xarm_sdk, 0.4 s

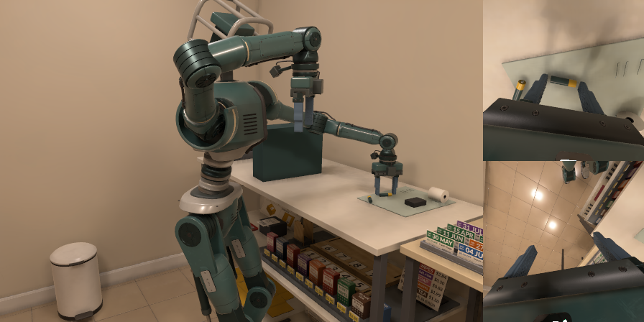R 343 -237 397, 0 0 -100, 0 100 0, 110. L 544 409 27, 1 -1 -100, 89 46 1, 60. Base. Camera 569 -1265 562, -35 90 -24, 93 36 -2
right.set_servo_cartesian([342.6, -236.8, 396.7, -180.0, 0.0, -180.0])
right.set_gripper_position(850)
left.set_servo_cartesian([543.9, 409.2, 26.8, 179.6, 0.6, 117.1])
left.set_gripper_position(460)
base.move(0.0, 0.0, 0.0)

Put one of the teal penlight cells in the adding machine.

left.set_servo_cartesian([543.8, 409.2, 26.6, 179.6, 0.6, 117.1])
left.set_gripper_position(311)
